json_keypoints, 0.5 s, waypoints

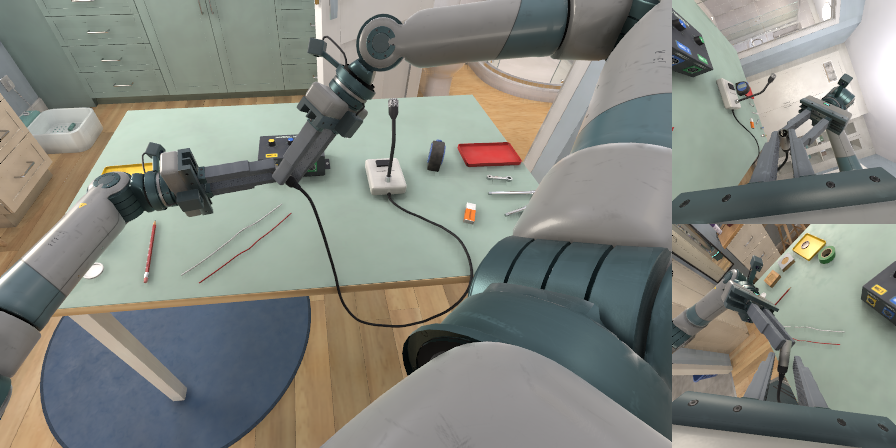R 508 -332 1002, 27 57 -78, 17 -82 -55, 34. L 542 -316 1001, -51 -86 2, -15 11 98, 18. Camera 112 -59 1397, 48 -47 -74, -70 -71 0
{"right": {"points": [475.9, -401.1, 1095.4, 503.4, -310.5, 1017.0, 512.3, -354.4, 987.7]}, "left": {"points": [602.8, -212.6, 998.7, 539.1, -313.9, 1020.0, 544.8, -318.1, 982.6]}}

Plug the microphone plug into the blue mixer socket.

{"right": {"points": [467.8, -357.1, 1112.0, 504.2, -302.8, 1007.8, 511.1, -354.8, 996.9]}, "left": {"points": [596.3, -214.7, 1039.9, 540.2, -318.4, 1015.3, 542.5, -313.1, 996.2]}}
